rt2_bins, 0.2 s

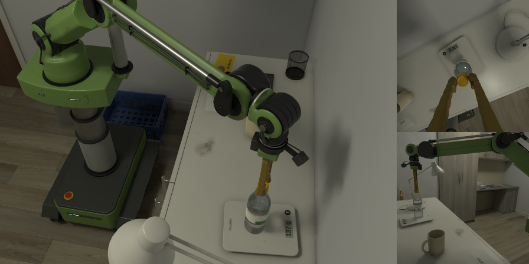R 570 815 240, 0 0 -100, 97 -24 0, 30. Camera 1168 759 1078, -66 -13 -74, -19 98 0

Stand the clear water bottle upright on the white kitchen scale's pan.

0 128 128 127 128 128 128 122
